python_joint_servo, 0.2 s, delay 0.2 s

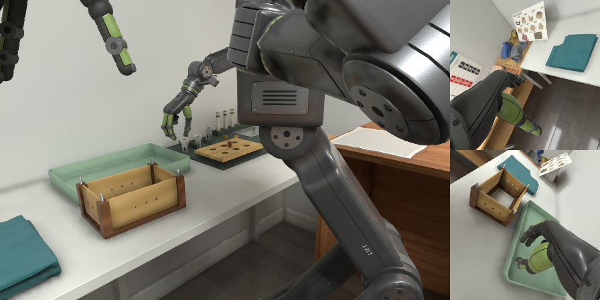R joints 83 78 -103 130 74 -38 4, 361 -216 908, 0 2 -100, 63 77 1, 32, tips 15 24 124, 24 72 126, 6 71 125, -10 40 66, -22 39 59. L joints 103 122 -53 128 99 -99 26, 202 480 1175, -1 0 -100, -94 -34 1, 96, tips 15 12 123, 21 -106 124, 4 -106 125, -13 -107 122, -28 -104 102. Torso joints 435. Base. Camera -26 768 1192, 22 -92 -31, -97 -22 -3
right.servo_j([1.442, 1.363, -1.791, 2.264, 1.289, -0.668, 0.074])
right.gripper.move(0.032)
right.move_thumb(0.015, 0.024, 0.124)
right.move_index(0.024, 0.072, 0.126)
right.move_middle(0.006, 0.071, 0.125)
right.move_ring(-0.010, 0.040, 0.066)
right.move_little(-0.022, 0.039, 0.059)
left.servo_j([1.801, 2.121, -0.923, 2.234, 1.721, -1.733, 0.452])
left.gripper.move(0.096)
left.move_thumb(0.015, 0.012, 0.123)
left.move_index(0.021, -0.106, 0.124)
left.move_middle(0.004, -0.106, 0.125)
left.move_ring(-0.013, -0.107, 0.122)
left.move_little(-0.028, -0.104, 0.102)
torso.move(0.435)
base.move(0.000, 0.000, 0.000)

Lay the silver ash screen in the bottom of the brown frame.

right.servo_j([1.468, 1.600, -1.760, 2.164, 1.562, -0.691, -0.226])
right.gripper.move(0.026)
right.move_thumb(0.015, 0.026, 0.125)
right.move_index(0.024, 0.068, 0.126)
right.move_middle(0.006, 0.068, 0.125)
right.move_ring(-0.010, 0.040, 0.065)
right.move_little(-0.021, 0.039, 0.059)
left.servo_j([1.801, 2.122, -0.924, 2.236, 1.720, -1.731, 0.452])
